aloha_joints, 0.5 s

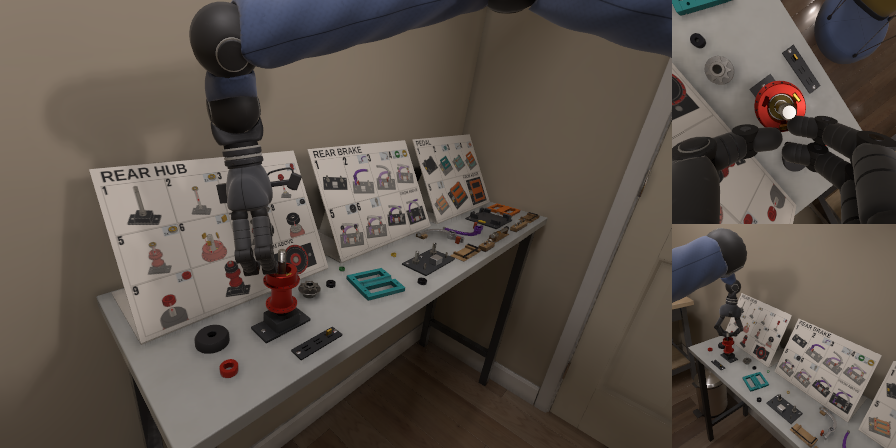R joints 114 28 -128 80 -75 35 19, 846 -272 122, -22 3 -98, -44 89 12, 2, tips 0 -13 159, 15 13 161, -15 9 159. Torso joints 674. Base. Camera 548 162 421, 34 -86 -38, -92 -39 7
[1.988, 0.494, -2.242, 1.405, -1.312, 0.610, 0.328, 0.01, 0.000, -0.013, 0.159, 0.015, 0.013, 0.161, -0.015, 0.009, 0.159, 0.674, 0.000, 0.000, 0.000]

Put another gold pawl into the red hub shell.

[1.988, 0.494, -2.242, 1.405, -1.312, 0.610, 0.328, 0.05, 0.000, -0.017, 0.159, 0.015, 0.017, 0.161, -0.015, 0.013, 0.159, 0.674, 0.000, 0.000, 0.000]
